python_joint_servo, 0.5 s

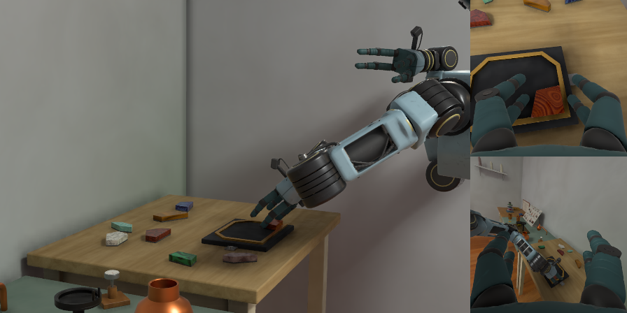R joints 33 -13 -11 143 60 -97 73, 334 32 427, 22 97 -7, 95 -20 23, 112, tips 19 -66 131, 19 66 131, -19 66 131, -19 -66 131. L joints 37 54 -61 122 -164 80 -13, 513 233 45, 66 17 -73, 26 -97 0, 68, tips 19 42 131, 19 -42 131, -19 -40 131, -19 40 131. Torso joints 711. Base. Camera -593 1441 464, 70 -69 -16, -70 -71 1
right.servo_j([0.575, -0.228, -0.186, 2.500, 1.056, -1.701, 1.268])
right.gripper.move(0.112)
right.move_thumb(0.019, -0.066, 0.131)
right.move_index(0.019, 0.066, 0.131)
right.move_middle(-0.019, 0.066, 0.131)
right.move_ring(-0.019, -0.066, 0.131)
left.servo_j([0.654, 0.947, -1.056, 2.130, -2.859, 1.405, -0.218])
left.gripper.move(0.068)
left.move_thumb(0.019, 0.042, 0.131)
left.move_index(0.019, -0.042, 0.131)
left.move_middle(-0.019, -0.040, 0.131)
left.move_ring(-0.019, 0.040, 0.131)
torso.move(0.711)
base.move(0.000, 0.000, 0.000)

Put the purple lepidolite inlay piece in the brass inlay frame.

left.servo_j([0.672, 0.978, -1.023, 2.177, -2.812, 1.454, -0.216])
left.gripper.move(0.059)
left.move_thumb(0.019, 0.037, 0.131)
left.move_index(0.019, -0.037, 0.131)
left.move_middle(-0.019, -0.037, 0.131)
left.move_ring(-0.019, 0.037, 0.131)
